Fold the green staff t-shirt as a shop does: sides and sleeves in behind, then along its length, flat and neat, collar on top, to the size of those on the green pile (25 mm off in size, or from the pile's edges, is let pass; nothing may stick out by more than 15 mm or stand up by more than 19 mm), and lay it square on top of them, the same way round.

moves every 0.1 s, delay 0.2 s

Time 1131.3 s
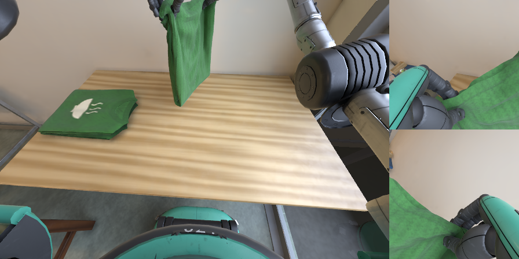C554 R507525400447579531433438542001t518540624i521558627m503556626r487549622l473550609e558531299 L485525364483594531571533438003t516462624i522445627m508444626r487452622l472451609e434503298 E503546

hold
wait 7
B500502502
B501509509
B503520520
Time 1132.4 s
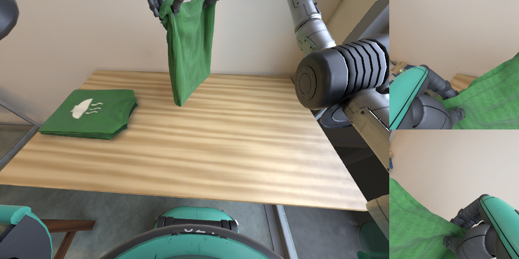C554 R507525400447579531433438542001t518540624i521558627m503556626r487549622l473550609e558531299 L485525364483594531571533438003t516462624i522445627m508444626r487452622l472451609e434503298 E503546

B505533532
B507545543
B508555552
Lm497515492 B508561559
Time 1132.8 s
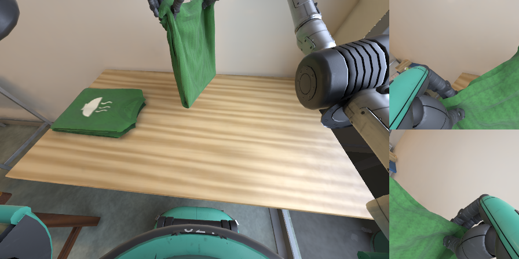C554 R507524400446578531434438542001t518541624i521558627m503556626r487549622l473550609e553531301 L485525364483593531571534438003t516462624i522445627m508444627r487452622l472451609e429503298 E503546

B508566564
Li497527487 B508568566
B508568566
B508565564
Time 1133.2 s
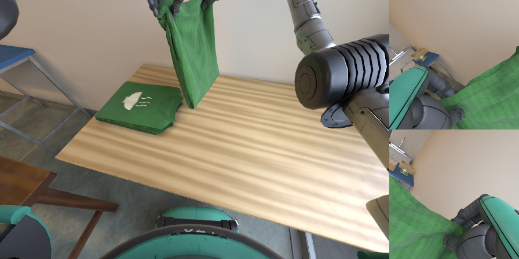C554 R507525399447579531433438542001t518541624i521558627m503556626r487549622l473550609e552531301 L485525364483594531571533438003t516462624i521445626m504444627r487453622l472451609e428503297 E503546

B508561560
Lt506459476m501516492 B507554552
B506544543
B505532532
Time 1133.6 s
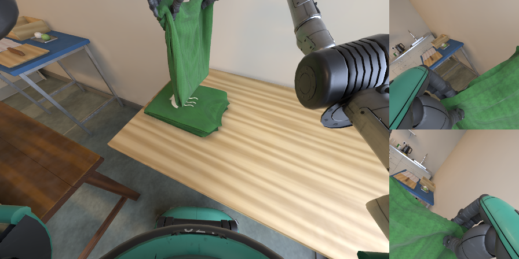C554 R507525399447579531433439542001t519541624i521558627m503556626r487548622l473550609e555531300 L485525364484594531572533438003t515462624i522445627m504444627r487453622l472451609e431503297 E503546

B503520520
B501508508
hold
hold
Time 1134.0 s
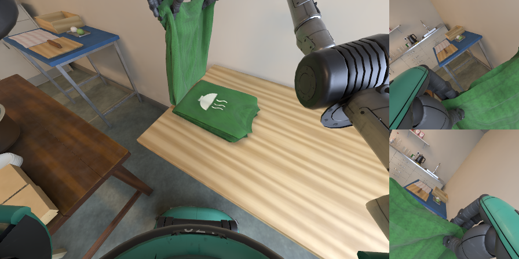C554 R507525400447579531433439542001t519541624i521558627m503555626r487548622l473550609e559531299 L485525364484594531572533438003t516462624i522445627m507444627r487453622l472451609e435503298 E503546

L502499499500499501500
hold
hold
hold
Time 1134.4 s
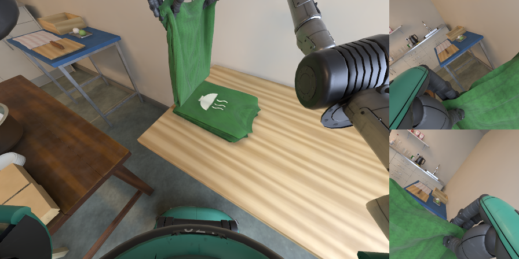C554 R507525400447579531433438542001t519541624i521558627m503555626r487548622l473550609e558531299 L485525364482593531572534439003t516462624i522445627m507444627r488453622l472451609e434503298 E503546

hold
hold
hold
hold
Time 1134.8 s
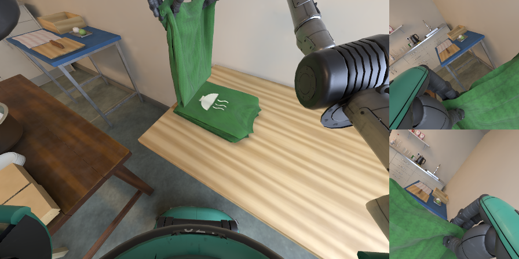C554 R507525400447579531433438542001t519541624i521558627m503555626r487548622l473550609e558531299 L485525364482593531572534439003t516462624i522445627m507444627r488453622l472451609e434503298 E503546

hold
hold
hold
hold
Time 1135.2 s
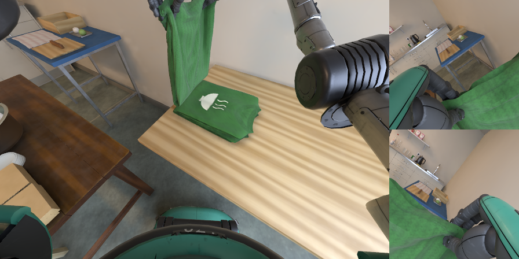C554 R507525400447579531433438542001t519541624i521558627m503555626r487548622l473550609e558531299 L485525364482594531572534439003t516462624i522445627m507444627r488453622l472451609e435503298 E503546

hold
hold
hold
hold
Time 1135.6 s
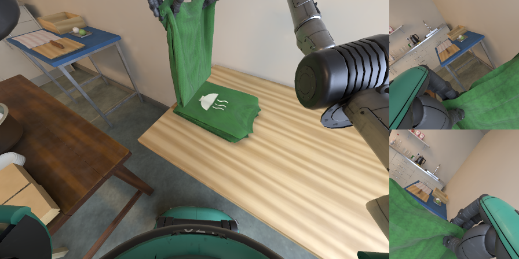C554 R507525400447579531433438542001t519541624i521558627m503555626r487548622l473550609e558531299 L485525364482594531572534439003t516462624i522445627m507444627r488453622l472451609e434503298 E503546

hold
hold
hold
hold
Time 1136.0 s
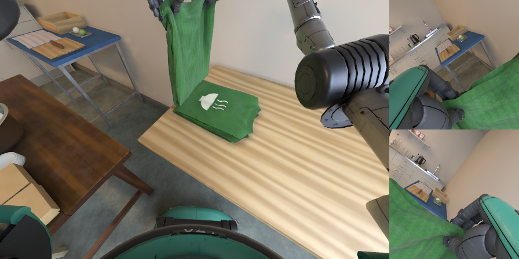C554 R507525400447579531433438542001t519541624i521558627m503555626r487548622l473550609e558531299 L485525364482593531572534439003t516462624i522445627m507444627r488453622l472451609e434503298 E503546

hold
hold
hold
hold
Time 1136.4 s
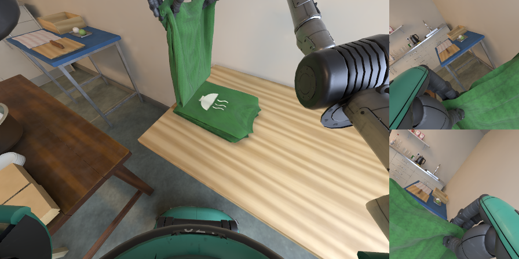C554 R507525400447579531433438542001t519541624i521558627m503555626r487548622l473550609e558531299 L485525364482594531572534439003t516462624i522445627m507444627r488453622l472451609e434503298 E503546

hold
R498500500500501501500 L498500500
R496500501501502501500 L496500501e496495497
R494500502501503502500 L494500502e496492496
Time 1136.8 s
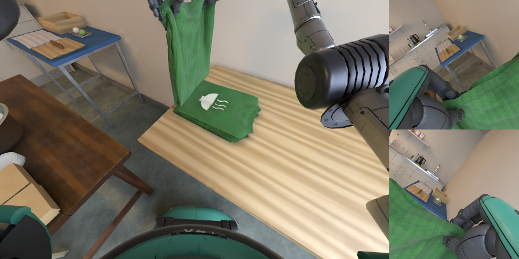C554 R507525400447579531433438542001t519541624i521558627m503555626r487548622l473550609e558531299 L485525364482593531572534439003t516462624i522445627m507444627r488453622l472451609e434503298 E503546

R494500501501503502500 L493499502e495493496
R494502501501503502500 L493501502e495496497
R494502502502503502500 L494501503e496496497
R494502502502503502500 L494502503e497495497
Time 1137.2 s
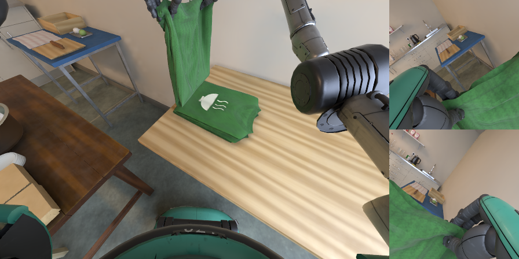C554 R505525400446577534436436544001t519541624i521558627m503556626r487548622l473550609e558536299 L482526365483594531572534439003t516462624i522445627m507444627r488453622l472451609e432501297 E503546

R494502502501503502500 L494503502e496495497
R496504501501502501500 L495503501501500500500e496495497
R497504501501502501500 L497504501e498495497
R499506500 L499506500e499497498
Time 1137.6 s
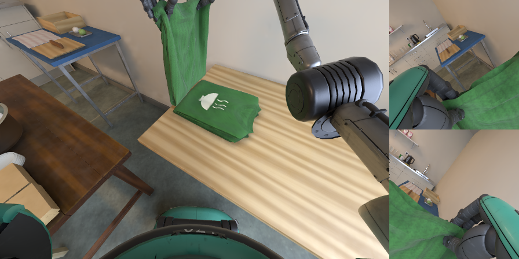C554 R502526402446575538440434545001t519541624i521558627m503556626r487548622l473550609e558539299 L480527366482593531572534439003t516462624i522445627m507444627r488453622l472451609e431499295 E503546

R500507500 L500507500e500497498
R500508500 L500507499e500496498
R500511499 L500510499e500498499
R500509499 L501510499e501499500
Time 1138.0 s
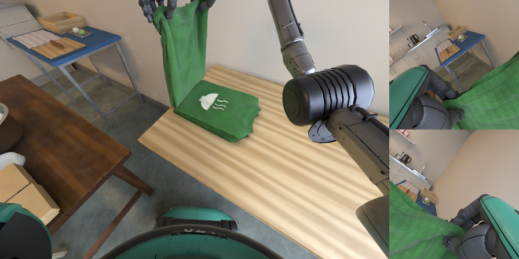C554 R502529402446574539441433545001t519541624i521558627m503556626r487548622l473550609e558542298 L479529367482593531572534439003t516462624i522445627m507444627r488453622l472451609e430497294 E503546

R501510499 L501511499e503498500
R503509498499499500500 L503509497
R506507496499498499500 L505506496
R509505494498497498500 L509505494499500500500
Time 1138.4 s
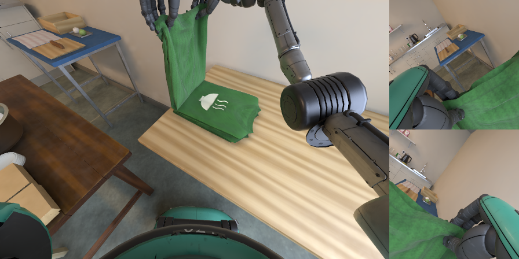C554 R502534402446574539441433545001t519541624i521558627m503556626r487548622l473550609e559545298 L479534367482593531572534439003t516462624i522445627m507444627r488453622l472451609e431496294 E503546

R511505493498497497500 L512505493
R513505492497497497500 L513505492499500499500e508496499
R513506492497496497500 L513506492e511491497
R512507493497496498500 L512506492e509494498
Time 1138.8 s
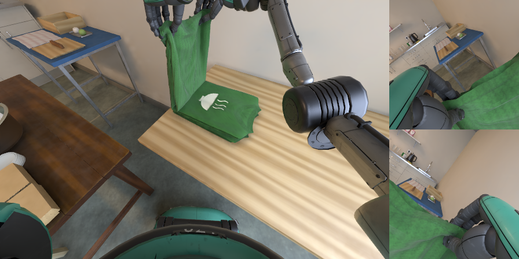C554 R506536399447577535437436545001t519541624i521558627m503556626r487548622l473550609e561546298 L483536364482594531572533439003t516462624i522445627m507444627r488453622l472451609e434497295 E503546

R511506493497497498500 L512508492e508498500
R511508493497497498500 L511509492499500499500e508497499
R510508493498497498500 L511509493e510493497
R511509494498497498500 L511508493e510495498
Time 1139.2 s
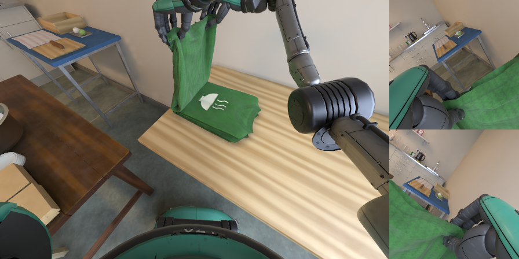C554 R511539396448580529433440545001t519541624i521558627m503555626r487548622l473550609e564547297 L488540361483594530572533439003t516462624i522445627m507444627r488453622l472451609e438495294 E503546

R511507494498497498500 L511507493
R510508494498497498500 L510508493
R509508494498497498500 L509508494
R508507495498497498500 L509508495499500499500
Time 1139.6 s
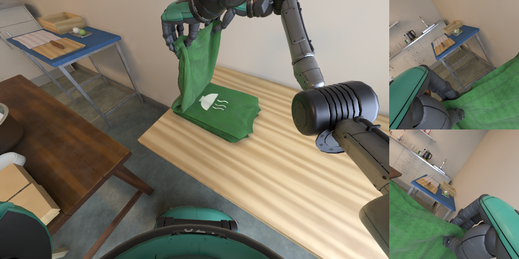C554 R515543394449582525430443543001t519541624i521558627m503555626r487548622l473550609e566548297 L492543359484594530572532438003t516462624i522445627m507444627r488453622l472451609e441494294 E503546

R508507495 L509507495
R507506495499498499500 L507506495
R506506496498498499500 L506506495
R503502498 L504503497
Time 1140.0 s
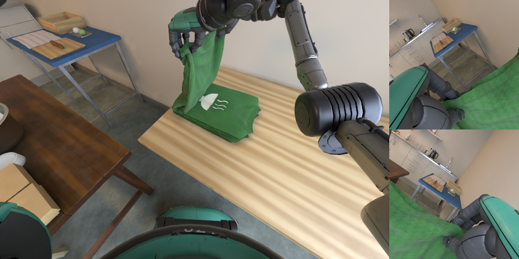C554 R518547392450584522427446542001t519541624i521558627m503555626r487548622l473550609e568549296 L496547356485595529572531438003t516462624i522445627m507444627r488453622l472451609e444495295 E503546

hold
R500500499
hold
hold
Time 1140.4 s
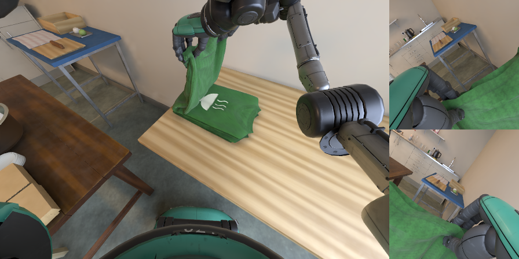C554 R520548391450584520426447542001t519541624i521558627m503555626r487548622l473550609e568549296 L497548356485595529572531438003t516462624i522445627m507444627r488453622l472451609e445496296 E503546

hold
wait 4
R503502498500499499500 L503503498
R506505496 L506506496500500499500
R509508495499498499500 L509508495
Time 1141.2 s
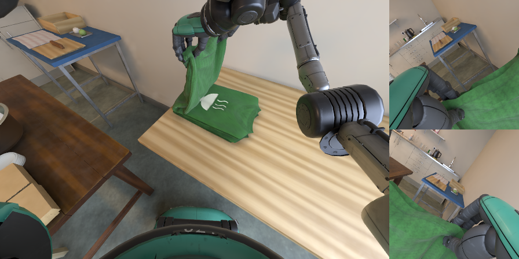C554 R520548391451585520426447542001t519541624i521558627m503555626r487548622l473550609e569549296 L498548355485595529572531438003t516462624i522445627m507444627r488453622l472451609e445496296 E503546

R510508495499498499500 L510509494499500499500
R511509494499498499500 L511510493499500499500
R511511493499498498500 L512511493499500498500
R512513492498497498500 L513512492499500498500
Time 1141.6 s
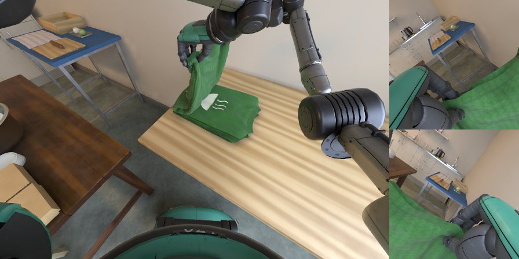C554 R524552389451586517424449540001t519541624i521558627m503555626r487548622l473550609e571551295 L502552353486595528573529438003t516462624i522445627m507444627r488453621l472451609e447498297 E503546

R513513492498497498500 L513513492499500498500e509504501
R514514492 L514515491499500498500e511504501
R514515491499498499500m502487493 L515515491498500498500
R515515491499498498500 L515516491498500498500
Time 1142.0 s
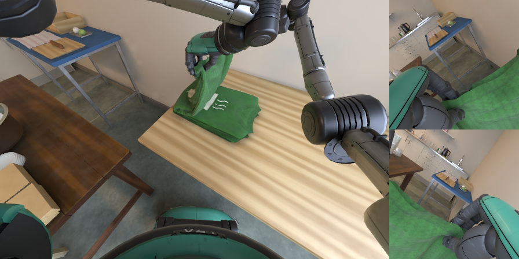C554 R529557386453587514422451539001t519541624i521558627m503555626r487548622l473550609e574554293 L507558350489596527573526437003t516462624i522445627m507444627r488453621l472451609e451500297 E503546

R515517490498498498500 L515516491499500498500
R515516490498498498500 L515517491499501498500
R516517491 L516517490498501498500e510514504
R516518490498499499500 L516518490498501498500e508520506
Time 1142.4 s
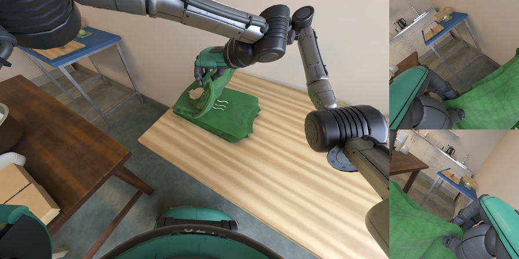C554 R535565382455588511420454538001t519540624i521558627m502555626r487548622l473550609e577558291 L513565346491596525574523437003t516462624i522445627m507444627r488454621l472451609e456504298 E503546

R516519490498499498500 L516518490499500498500e507524506
R516519490 L515519490499500498500e508526506
R516518491499499498500 L515519491499501498500e507526505
R516519490 L515519491499501498500e509527504
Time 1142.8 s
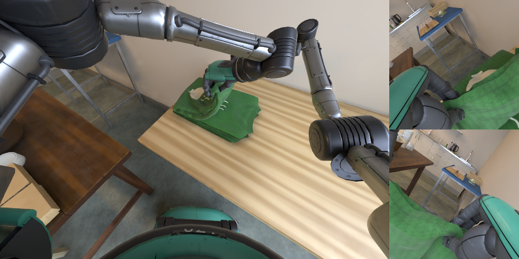C554 R542572378456590509418456538001t519540624i521558627m502555626r487548622l473550609e581562288 L520572342494597523574520436003t516462624i522445627m507444627r488454621l472451609e460513301 E503546

R515519490499499499500 L515519491499501498500e508527503
R515519491499499499500 L514519491499501498500e508527502
R514519492499498499500 L514519491499501498500e508524500
R513518492499498499500 L513519492499501498500e509524499
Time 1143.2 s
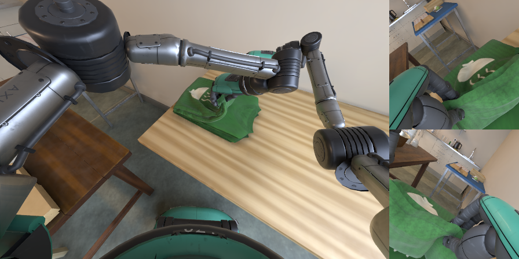C554 R548580374458590508417458538001t519540624i521558627m502555626r487548622l473550609e584566284 L526580338497598521573517434003t516462624i522445627m507444627r488454621l472451609e463523302 E503546

R513518491499499499500 L512518492499501498500e509520498
R512518491499500498500 L512518492499501498500e509520498
R512515493 L512515493499500498500e509520497
R512515493499499499500 L511515493499500498500
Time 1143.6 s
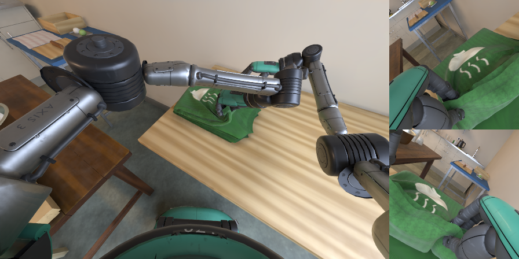C554 R554588371459591506416460537001t519540624i521558627m502555626r487548622l473550609e586569281 L532588335500598520573514433003t516462624i522445627m507444627r488454621l472451609e467533302 E503546

R512513493499499499500 L511513493499500498500
R510512493 L510512493499500498500
R509510494499500499500 L509510493499500498500
R508508494 L508509494499500498500
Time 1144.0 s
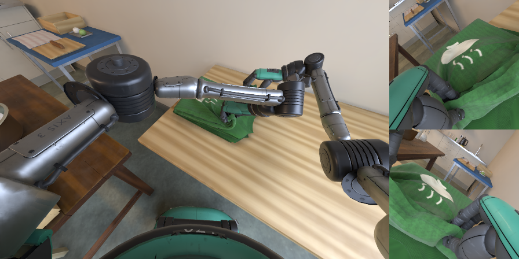C554 R559594368460592505415461537001t519540624i521558627m502555625r487548622l473550609e588570279 L537594333502598518573511433003t516462624i522446627m507444627r488454621l472451609e470538300 E503546

R507508495499500499500 L507508496e505510497
R505505497
L502502498
hold
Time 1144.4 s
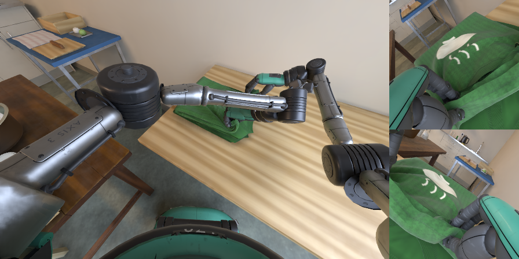C554 R561597366461592504415462537001t519540624i521558627m502555625r487548622l473550609e589571278 L539597331504598517573509433003t516462624i522446627m507444627r488454621l472451609e472541299 E503546

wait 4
R499500500
hold
hold
hold
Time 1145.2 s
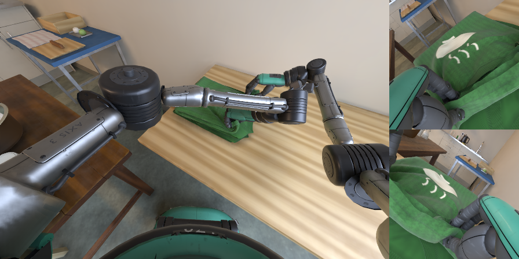C554 R561597367461592504415463537001t519540624i521558627m502555625r487548622l473550609e589571278 L539597331504598518573509433003t516462624i522446627m507444627r488454621l472451609e472541299 E503546

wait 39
R501501499 L501501500
R502503499 L501503499
R502504499 L502505498
R502505498 L503505498
R502505498 L503505499
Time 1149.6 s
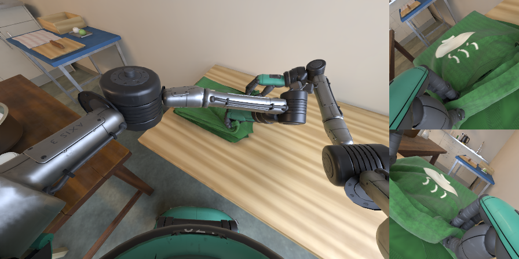C554 R562598366461592504415462537001t519540624i521558627m502555625r487548622l473550609e589571277 L540598330504598518573509433003t516462624i522446627m507444627r488454621l472451609e473542299 E503546

R503505498 L502505499
hold
Lt505458476
hold
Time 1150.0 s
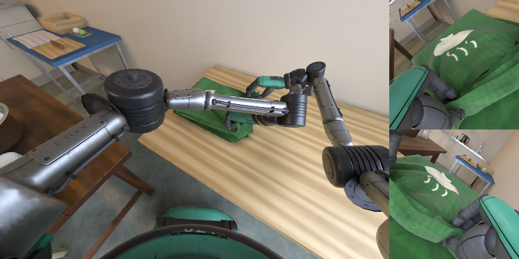C554 R563599366461592504415462537001t519540624i521558627m502555625r487548622l473550609e590572277 L541599330504598518573509433003t516462624i522446626m507444627r488454621l472451609e474542298 E503546

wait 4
Lt503476490
Lt512520501
Lt514536501i497526487
Lt514534498
R500502500 Lt515519497
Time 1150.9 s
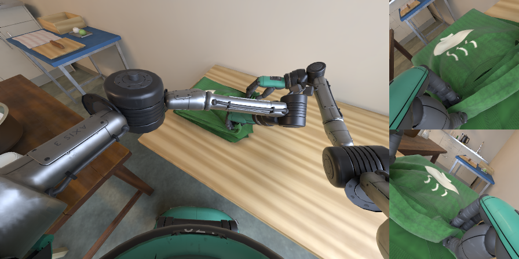C554 R563599366461592504415462537001t519540624i521558627m502555625r487548622l473550609e590572277 L541599330504598517573509433008t524483626i520463619m505457620r489458619l472451609e474543298 E503546

Lt513508496
Lt510502498
Lt509500498
Lt509500498
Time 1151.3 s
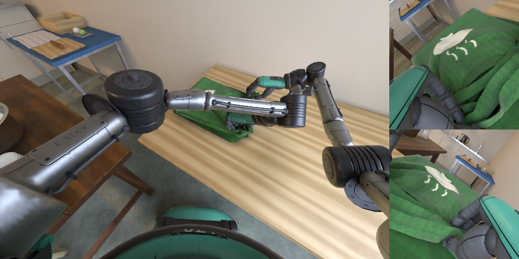C554 R563599366461592504415462537001t519540624i521558627m502555625r487548622l473550609e590572277 L541599330504598517573509433021t541502622i519472614m505460619r489458619l472451609e474543298 E503546

Lt510500498
Lt511500497
Lt512499496
Lt513498495
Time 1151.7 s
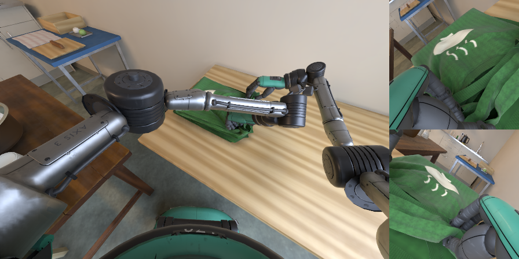C554 R563599366461592504415462537001t519540624i521558627m502555625r487548622l473550609e590572277 L541599330504598517573509433021t553502620i519472614m505460619r489458619l472451609e474543298 E503546

Lt513498494
Lt511498494
L500501500t507499496
hold
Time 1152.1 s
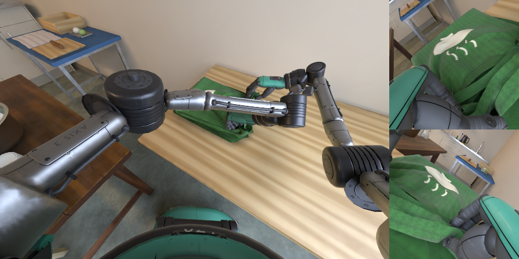C554 R563599366461592504415462537001t519540624i521558627m502555625r487548622l473550609e590572277 L541599330504598517573509433019t569499613i519472613m505460619r489458619l472451609e474543298 E503546

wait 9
Rt502536480
Rt506496499
Rt514471501
Rt513471500
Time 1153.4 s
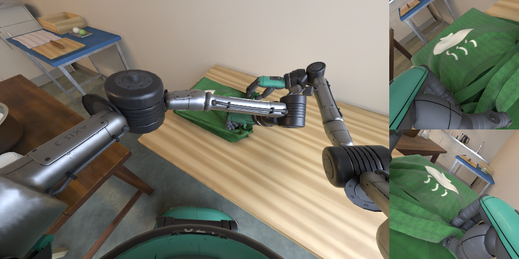C554 R563599366461592504415462537001t519540624i521557626m503555625r487548622l473550609e590572277 L541600330504598517573509433018t572499611i519472613m505460619r489458619l472451609e474543298 E503546

Rt509480499
Rt503487498
Rt502485498
Rt502484497
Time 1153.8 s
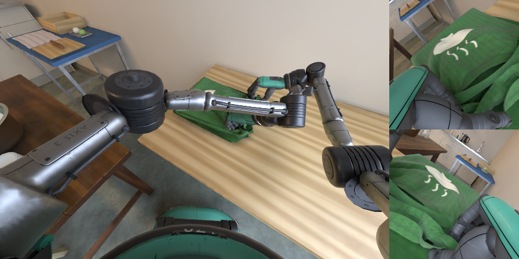C554 R563599366461592504415463537011t532511625i519531614m505543619r487547622l473550609e590572277 L541600330504598517573509433018t572499611i519472613m505460619r489458619l472451609e473543298 E503546

Rt504487498
Rt504487498
Rt504490498
Rt504494499
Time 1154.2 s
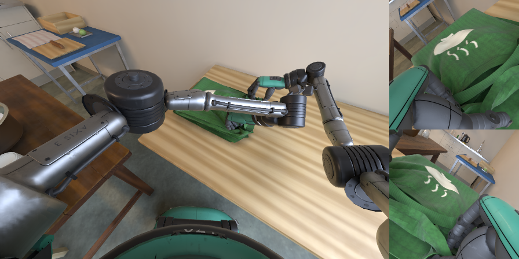C554 R563599366461592504415463537024t537497622i519530614m505542619r487547622l473550609e590572277 L541600330504598517573509433018t572499611i519472613m505460619r489458619l472451609e474543298 E503546

Rt504503500
Rt505506500
Rt506505499
Rt500503500
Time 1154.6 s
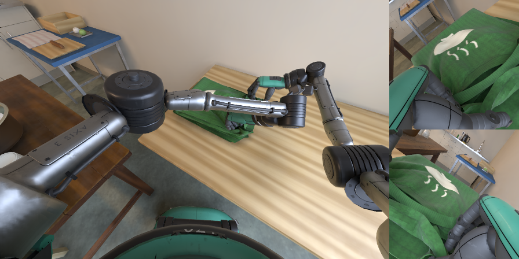C554 R563599366462592504415463537028t542493622i519530614m505542619r487547622l473550609e590572277 L541600330504598517573509433018t572499611i519472613m505460619r489458619l472451609e473543298 E503546

Rt492501501
Rt490502502
R501500499 L502500500500501500500
R504501498t495502501 L504500498500502500500
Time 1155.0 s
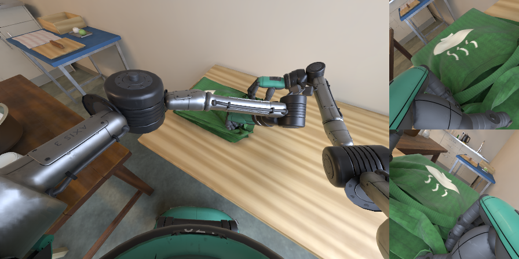C554 R563599366461592504415463537023t542498622i519530614m505542619r487548622l473550609e590572277 L541600330504598517573509433018t572499611i519472613m505460619r489458619l472451609e473543298 E503546

R506501497499500499500 L505500497500503500500e501507498
R507500496 L506500496499503499500e500509498
R508499495499500498500 L507501496499504499500e501507498
R509499495 L508500495499504499500
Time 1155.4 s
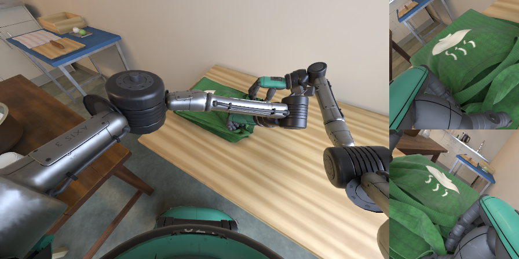C554 R564599365462593503415464537020t536501623i519530614m505542619r487548622l473550609e591572276 L542600329505598517571509430018t572499611i519472613m505460619r489458619l472451609e474545298 E503546

R510498494500500498500 L508500495500505499500
R510498494499500498500 L508500495499505499500
R511498493499500498500 L507500495499506499500
R511498493499500498500 L508499494498506499500
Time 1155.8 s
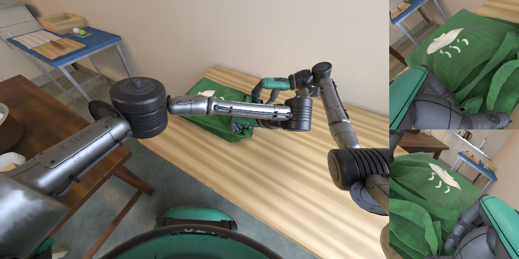C554 R568599363465593503414466538021t535500623i519530614m505542619r487548622l473550609e593572274 L545600327507599516567507426018t572499611i519472613m505460619r489458619l472451609e474545297 E503546

R510496493499500498500 L507498495498507498500
R509494494499500497500 L507496495498506498500
R509491495499500497500 L505494495498506499500
R508488496498499497500 L505490494498506499500
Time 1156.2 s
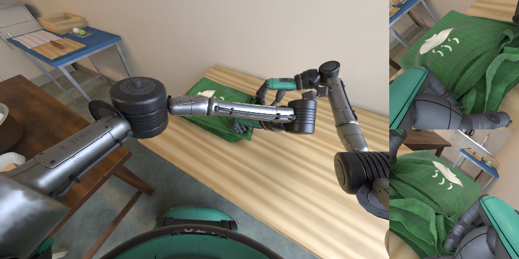C554 R572598360467595501413469538021t535500623i519530614m505542619r487548622l473550609e595572273 L549599325510599512560504420018t572499611i519472613m505460619r489458619l472451609e474545297 E503546

R507486498498500497500 L504487495498506499500
R505486499499500497500 L503485495498505500500e498488503
R503486500499500497500 L501484496498505500500e498485504
R501486501499500497500 L500485496499505501500e495486504
